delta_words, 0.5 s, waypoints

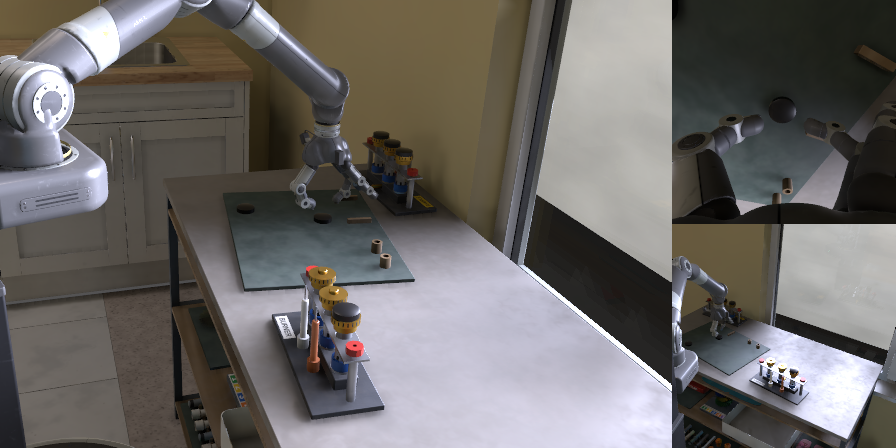R 14 706 1653, 2 100 1, 84 -2 54, 50, tips 0 -38 161, 30 123 158, 0 36 162, -30 123 159. Base. Camera 759, 3 42 91, 100 -6 0

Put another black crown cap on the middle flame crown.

R left 1 down 35 near 2 tipaway 0 open 1t500500500i500502498m500501500r500503498 B500500500
